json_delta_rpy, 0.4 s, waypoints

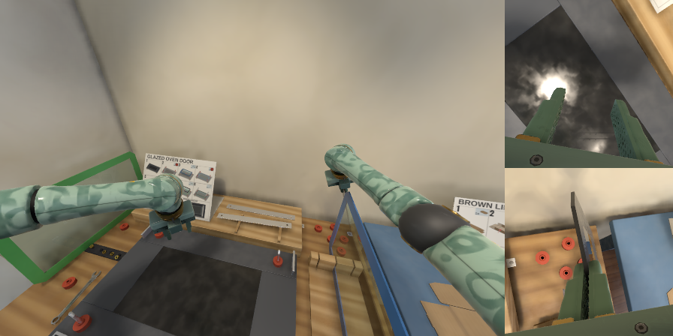R 687 -375 296, 30 -43 -85, -22 -90 38, 3. L 501 240 262, 22 12 -97, 47 -88 0, 50. Base. Head 0 30. Camera 130 0 718, 87 0 -50, 0 -100 0

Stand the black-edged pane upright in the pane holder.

{"right": {"position": {"x": -1.4, "y": -7.8, "z": 3.2}, "rotation": {"roll": 1.4, "pitch": -0.4, "yaw": 0.0}, "grip": 0.00}, "left": {"position": {"x": -0.5, "y": 0.0, "z": 0.0}, "rotation": {"roll": -0.3, "pitch": -0.3, "yaw": 0.0}}, "base": {"forward": 0.0, "left": -0.6, "turn_left": 0.0}}
